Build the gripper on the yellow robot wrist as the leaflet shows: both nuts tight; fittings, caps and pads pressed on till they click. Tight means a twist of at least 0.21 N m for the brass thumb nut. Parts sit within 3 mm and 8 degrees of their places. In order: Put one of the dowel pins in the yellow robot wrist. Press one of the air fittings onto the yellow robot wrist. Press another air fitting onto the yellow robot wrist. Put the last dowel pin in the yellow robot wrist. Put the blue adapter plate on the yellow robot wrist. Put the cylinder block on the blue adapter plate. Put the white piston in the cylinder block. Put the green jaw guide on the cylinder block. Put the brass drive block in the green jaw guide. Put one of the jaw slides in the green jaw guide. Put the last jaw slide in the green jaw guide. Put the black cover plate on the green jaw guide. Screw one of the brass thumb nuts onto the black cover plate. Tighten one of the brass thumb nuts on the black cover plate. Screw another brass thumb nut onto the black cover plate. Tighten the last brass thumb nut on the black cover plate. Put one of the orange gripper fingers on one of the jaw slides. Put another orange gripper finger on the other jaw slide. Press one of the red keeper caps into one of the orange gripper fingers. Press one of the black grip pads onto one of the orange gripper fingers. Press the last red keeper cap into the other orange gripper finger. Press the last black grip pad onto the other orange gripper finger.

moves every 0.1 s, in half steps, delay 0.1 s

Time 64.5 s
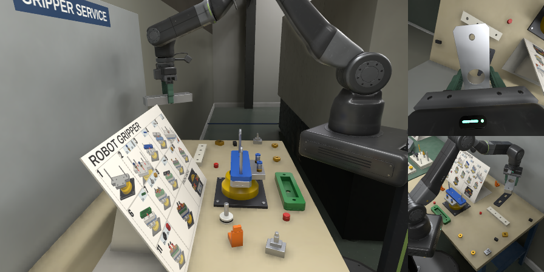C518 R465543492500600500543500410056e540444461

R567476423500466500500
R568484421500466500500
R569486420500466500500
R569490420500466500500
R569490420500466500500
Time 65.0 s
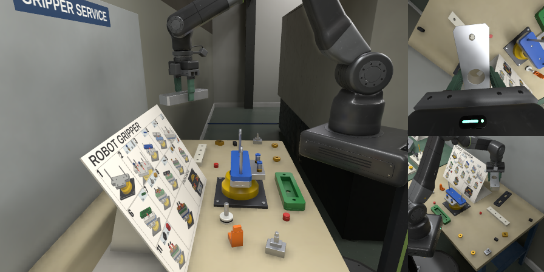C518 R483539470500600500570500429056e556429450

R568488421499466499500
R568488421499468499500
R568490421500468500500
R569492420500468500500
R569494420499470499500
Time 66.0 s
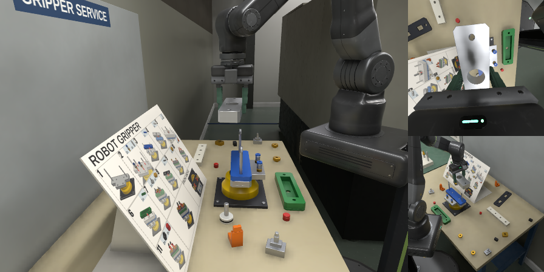C518 R519543426500600501598500482056e582416433

R523554475499490501500
R511540491500498500500
R504520498
hold
hold
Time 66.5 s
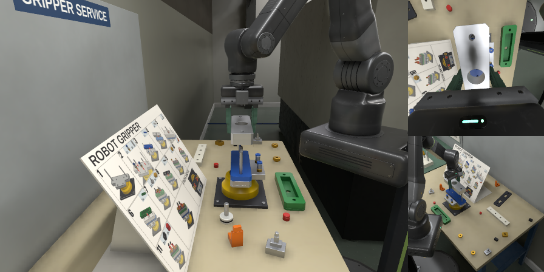C518 R523555421500600500599500488056e576420427

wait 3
R500496503
hold
hold
R501496501
hold
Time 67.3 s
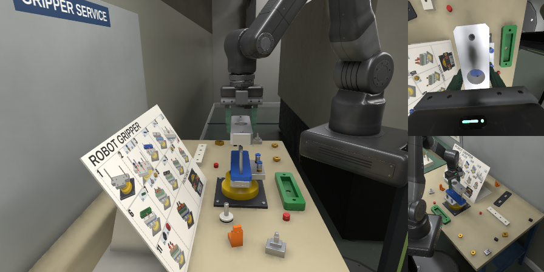C518 R523555422500600500599500488056e576420427

hold
R501500501
R501504501
R501506501
R501504501
R503506500
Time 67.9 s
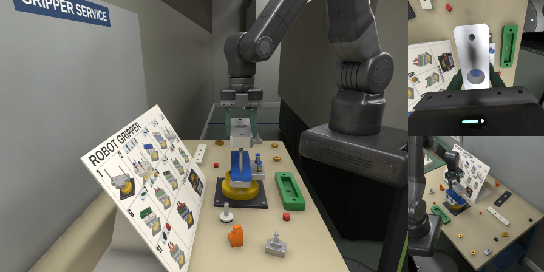C518 R523557422500600500599500488056e574420426

R503506500
R501506501
R501502501
hold
hold
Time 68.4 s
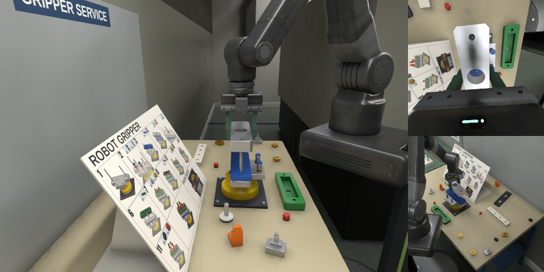C518 R523559422500600500599500488056e572422425

hold
R501502501
R501514501
R501528501
R501538501
R501542501
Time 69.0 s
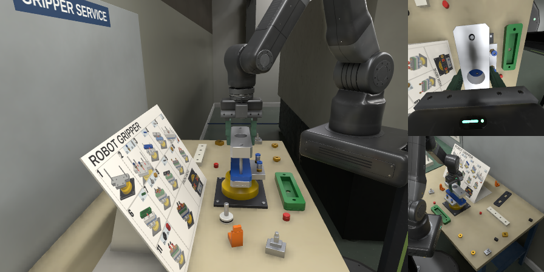C518 R523565422500600500599500488056e568424424

R501542501
R501534501
R503524500
R503514500
R501508501
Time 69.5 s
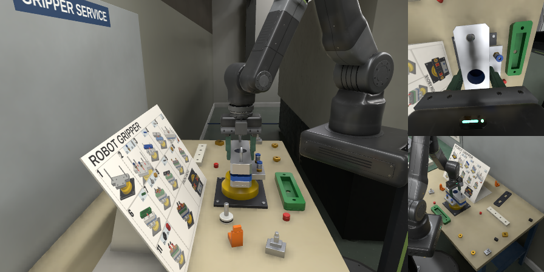C518 R523576421500600500599500488056e559431419

R501502501
hold
hold
hold
R501494501
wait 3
R501500501500500500510
hold
hold
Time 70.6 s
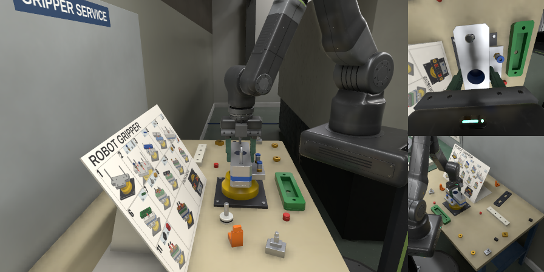C518 R523577422500600500599500488056e557432419

hold
R501494501
R501480501
R501464501
R501448499
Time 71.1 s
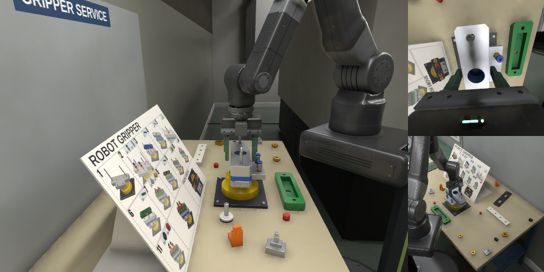C518 R523575422500600500599500488066e559431419

R498436490500498500500
R489426473500496500500
R481426453500494500464
R474438432500490500500
R469460419500490500500
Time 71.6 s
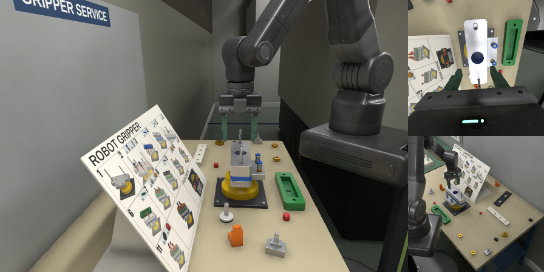C518 R521557415500600500600500491066e572422423

R466488413500490500500
R467518418499488499500
R474554434499488499500
R481580455499488501500
R489594473499490501500
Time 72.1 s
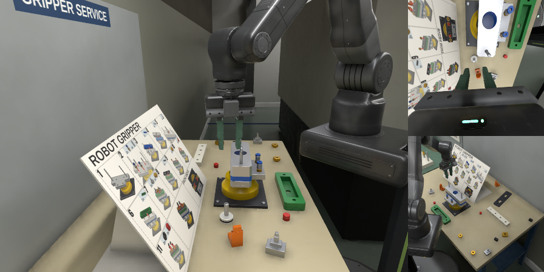C518 R512558393501600500600499501030e568428411

R495596485499492501500
R497594492499492501500
R500580497500494500500
R501558501
R501536501
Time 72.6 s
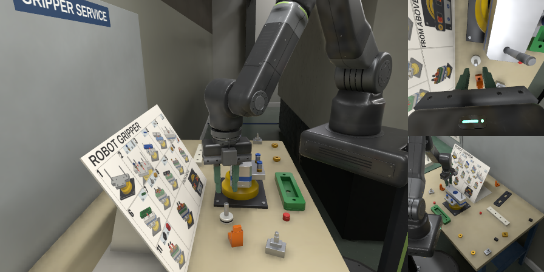C518 R510583388500600501600500510030e553444399

R501516501499500501500
hold
hold
hold
hold
R499508501
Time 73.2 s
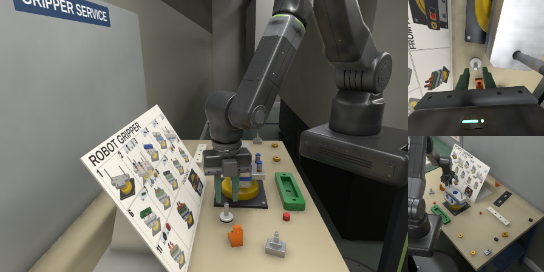C518 R510588388500600500600500510030e551447398

R499516501
R500520503
R503522503
R501520501
R500518500
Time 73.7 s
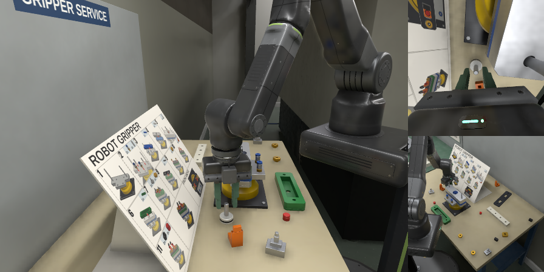C518 R510593388500600500600500510030e549450396

R501512501
hold
hold
R500498503500500500470
hold
hold
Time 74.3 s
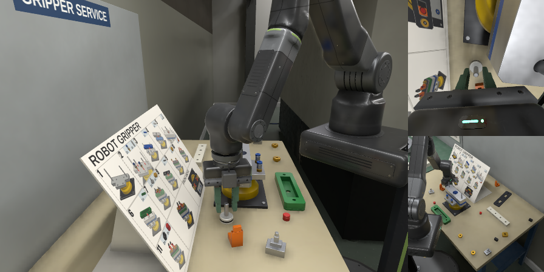C518 R510595388500600500600500510030e547452395

R501498501
hold
hold
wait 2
R501482501
R501460501
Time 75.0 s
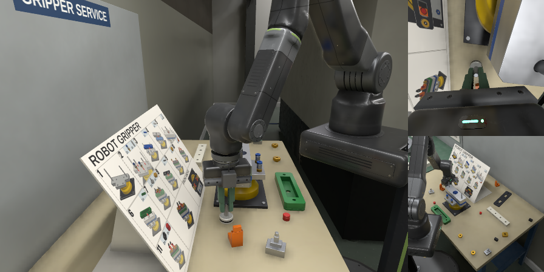C518 R510595388500600500600500510010e547452395

R503434503
R502412504500504500500
R502398507500506500500
R503394508500508500500
R506394511500510500500
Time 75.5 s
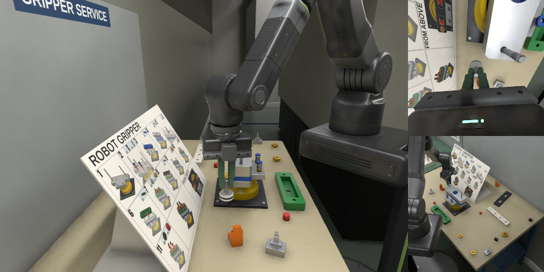C518 R510576389500600500600500507010e557438403

R506394517500510500500
R509396525499508499500
R514404535499508499500
R523428557501510499500
R532456577501510499500
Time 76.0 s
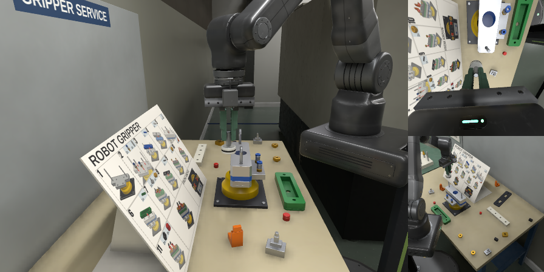C518 R512547395500600499600500499010e574423417

R536500588500510500500
R534536587500508500500
R531558575501508499500
R525566561501506501500
R517560538501504501500
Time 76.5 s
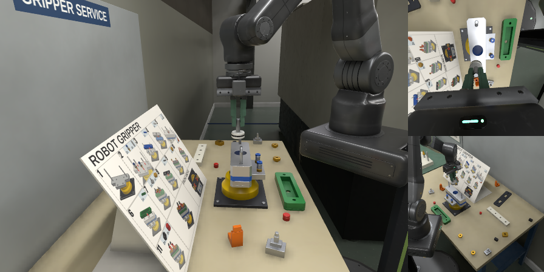C518 R521549416501600499599499489010e578419426

R509546517
R504524507
hold
hold
hold
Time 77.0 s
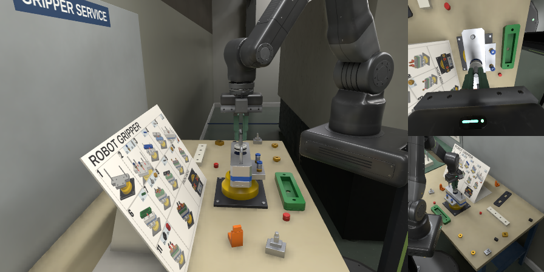C518 R523560422500600500599500488010e571422425

hold
R500504500
R500508500
R501510501
R501510501
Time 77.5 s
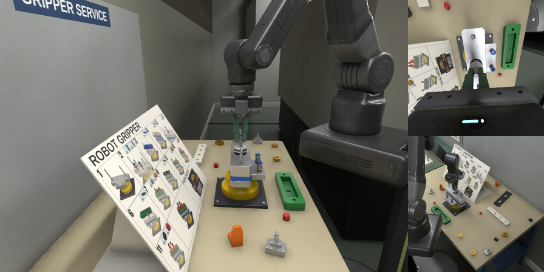C518 R523561421500600500599500488010e570423424

R501510501
R501510501
R501510501
R501510501
R501510501
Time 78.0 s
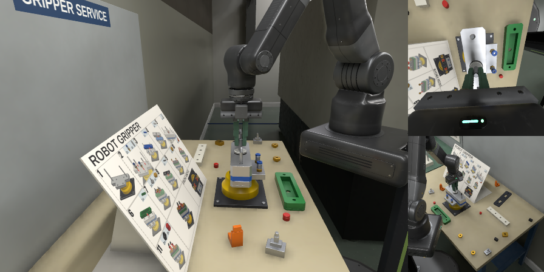C518 R523564421500600500599500488010e568424423

R501510501
R501510501
R501510501
R501510501
R501510501
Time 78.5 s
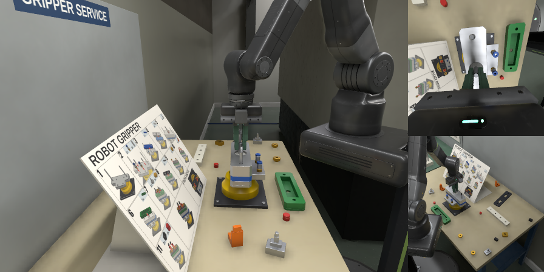C518 R523567421500600500599500488010e565426422

R501510501
R501508501
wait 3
R501500501500500500511
hold
hold
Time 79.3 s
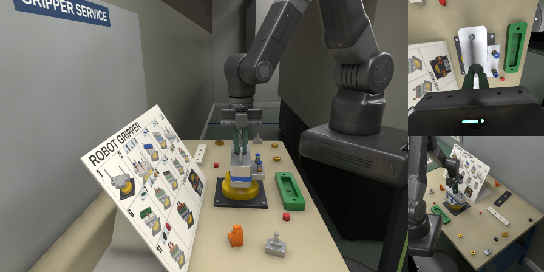C518 R523569421500600500599500488010e563427421

hold
hold
hold
R501496501
R501484501
R503472500
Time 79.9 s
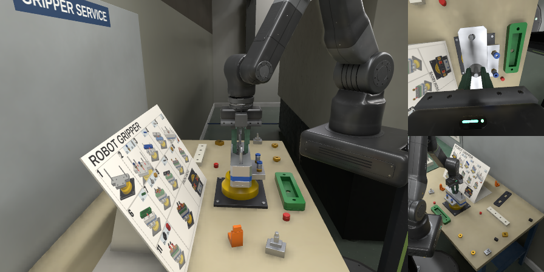C518 R523569422500600500599500488021e563427421

R514458500
R531454499
R559472498
R586496496500500500540
R595514495500500500540
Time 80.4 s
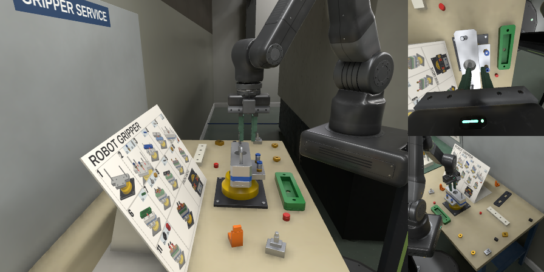C518 R530560421500600500599500488021e575421424

R592528495500500500540
R581548496499500499540
R569564496499500499540
R554578498500500500523
R540586499
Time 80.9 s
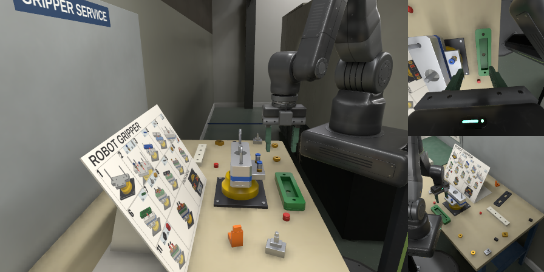C518 R553571419500600500599500488061e576423415

R524586501
R514578502
R507560501
R504540501
R503520503
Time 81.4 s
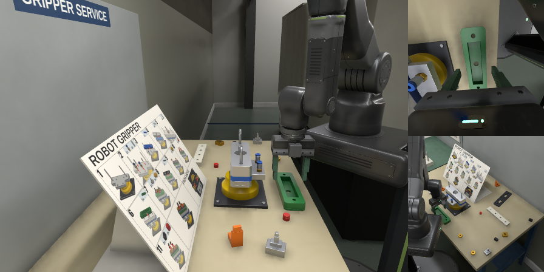C518 R560593419500600500599500488072e556445395

hold
hold
hold
R501502501
R500506503
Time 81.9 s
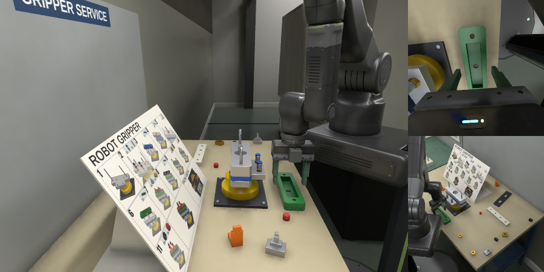C518 R560595419500600500599500488072e553448393

R499510501
R500510500
R501510501
R500510503
R500512503
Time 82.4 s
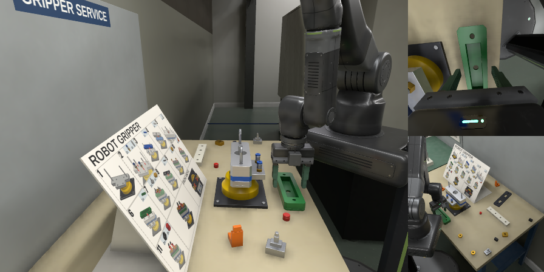C518 R560598419500600500599500488072e551451391

R501510501
R501510501
R500510503
R500510503
R501510501
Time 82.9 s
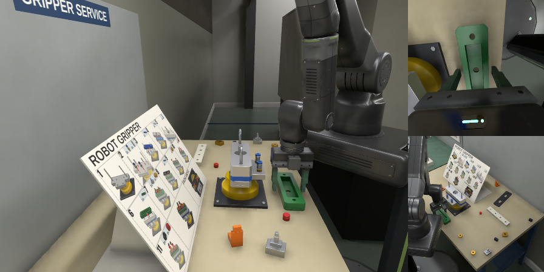C518 R560601419500600500599500488072e549456389

R501510501
hold
hold
R501500501500500500460
R501500501500500500460
R500500503500500500460
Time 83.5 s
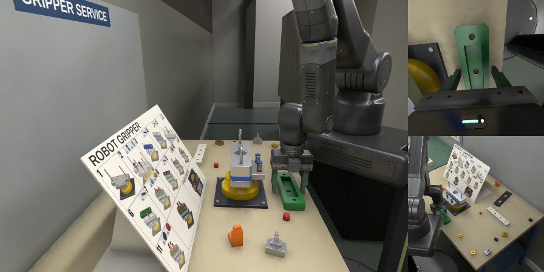C518 R560603419500600500599500488072e548458388

R500500503500500500460
R501500501500500500490
R501500501500500500490
R501500501500500500490
hold
hold
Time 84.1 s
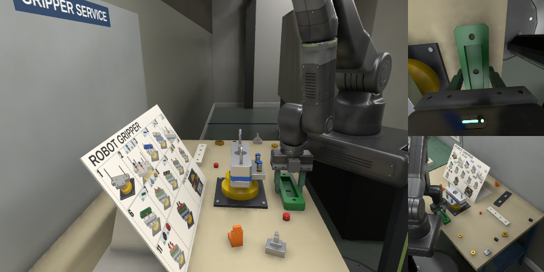C518 R560603419500600500599500488056e547458388

hold
hold
R500484503
R499464501
R499438501
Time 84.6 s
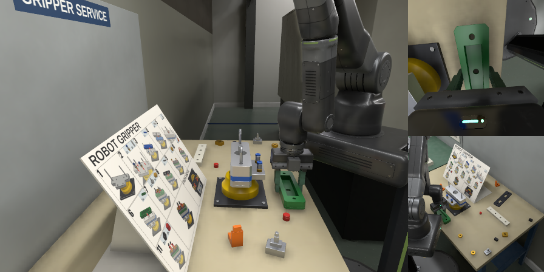C518 R560601419500600500599500488056e548457389

R494414503
R486402503
R477400504
R468402503
R458406501
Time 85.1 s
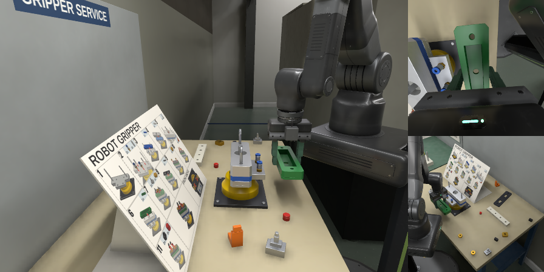C518 R556577420500600501599500488056e567430407

R445412503
R435420505
R424430505
R417440504
R414460504
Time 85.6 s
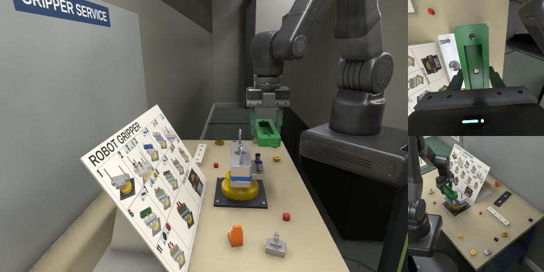C518 R538555421500600500599500488056e584417426

R421480506
R446506505
R476524502
R496520502
R501504501
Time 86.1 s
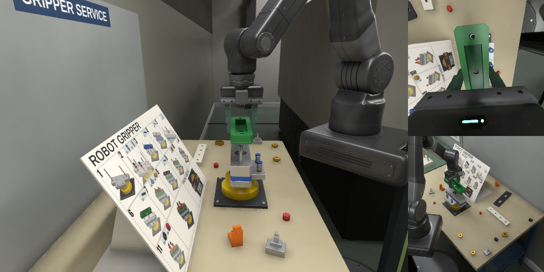C518 R523555421500600500599500488056e576420427

hold
hold
hold
R500502500
R501506501
R501508501
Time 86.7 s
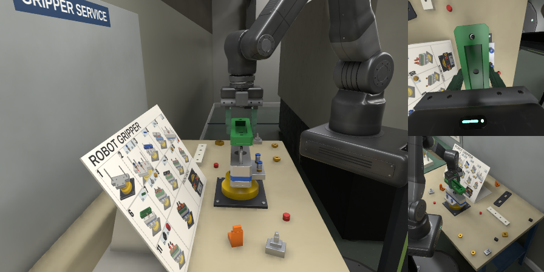C518 R523556421500600500599500488056e575420426

R501508501
R501508501
R501508501
R501506501
R501506501
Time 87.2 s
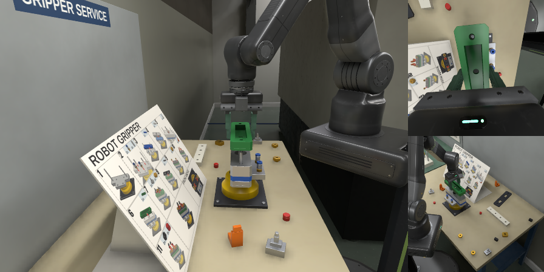C518 R523559421500600500599500488056e572422425

R501508501
R501508501
R501508501
R501508501
R501508501
